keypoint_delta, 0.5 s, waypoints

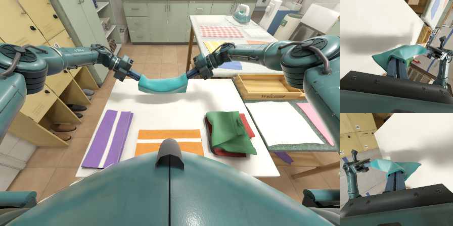R 78 375 523, -80 60 0, 60 80 -1, 4. L -139 383 518, 80 60 -1, 60 -80 2, 4. Base. Head 0 52. Camera 1333, 0 78 62, 100 0 0

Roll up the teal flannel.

R493535477514521499511512499 L506534477486520499489511499 B500500500
